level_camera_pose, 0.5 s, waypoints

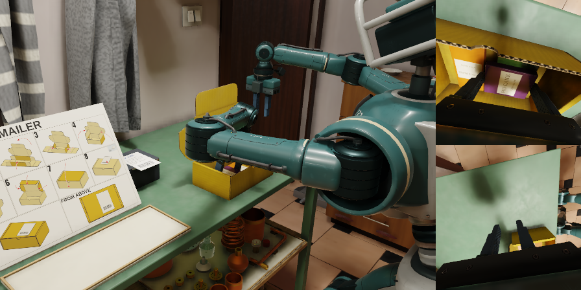R 163 439 1371, 1 100 -1, 77 -1 -63, 33. L 42 564 1132, -19 97 17, -65 0 -76, 91. Base. Camera 1359, 1 38 92, 100 -2 0
R541610593501600499577499437033 L510641533481597517435500424091 B500500500

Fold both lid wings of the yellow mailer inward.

R541610593501600499577499437032 L511638533481597516435500424103
